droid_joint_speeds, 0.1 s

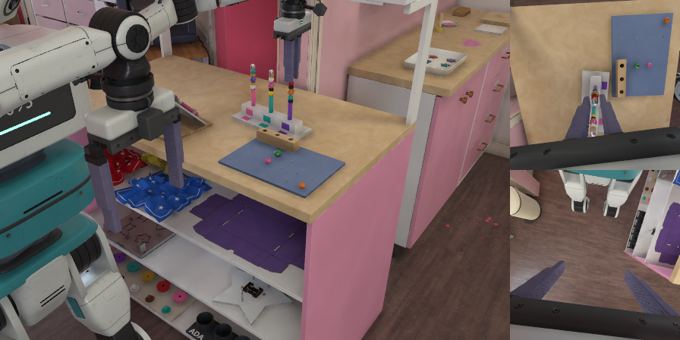R joints 113 7 -87 93 -67 94 -93, 371 37 235, 0 0 -100, 0 100 0, 128. L joints 48 104 -45 59 -84 99 -40, 224 754 181, 0 0 -100, 2 -100 0, 21. Torso joints 377. Base. Camera 853 -380 665, -47 71 -52, 84 55 -1

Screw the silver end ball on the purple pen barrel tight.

[0.00, 0.00, 0.00, 0.00, 0.00, 0.00, 0.00, 0.00, -0.10, 0.03, 0.04, 0.00, 0.06, -0.03, 1.69, 0.84, 0.000, 0.000, 0.000, 0.00]
